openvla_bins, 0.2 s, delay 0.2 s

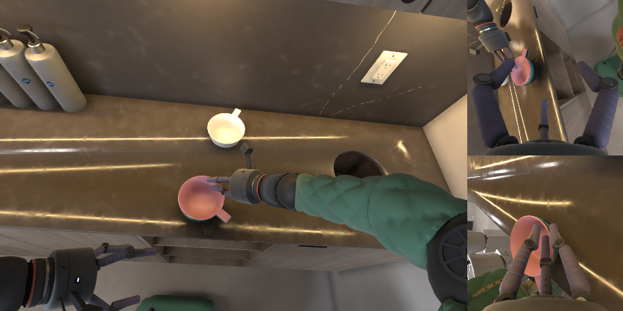R -52 74 674, -74 -1 67, 58 -50 64, 19. L -177 211 469, 69 17 71, 2 97 -25, 102. Camera 706, 11 -49 -86

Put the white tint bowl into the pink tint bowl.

144 114 110 125 134 141 57 128 128 128 128 128 128 255
